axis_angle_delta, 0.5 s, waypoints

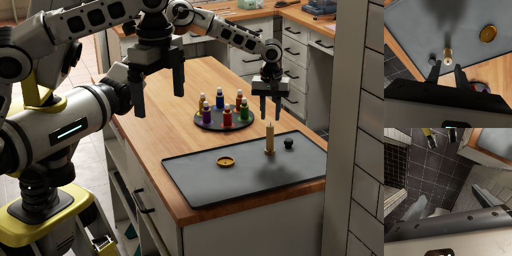R 404 5 432, 0 0 -100, 0 100 0, 110. L 312 615 138, -1 0 -100, -93 -37 1, 33. Base. Camera 1071 -747 848, -56 71 -43, 80 60 -5

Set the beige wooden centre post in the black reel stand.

right position: 0.0 0.0 0.0
left position: -0.1 0.0 -6.1; rotation: -0.49 -0.86 -0.12 0.3
